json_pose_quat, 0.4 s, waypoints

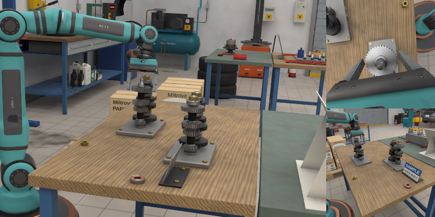R 510 214 193, 3 -34 -94, -100 -9 0, 97. Base. Camera 983 -1557 536, -20 95 -23, 97 22 5
{"arm": {"position": [0.510, 0.214, 0.193], "rotation": [0.120, 0.726, -0.665, 0.128], "gripper": 0.097}, "base": [0.000, 0.000, 0.000]}

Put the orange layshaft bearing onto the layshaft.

{"arm": {"position": [0.533, 0.069, 0.197], "rotation": [0.151, 0.724, -0.652, 0.170]}}
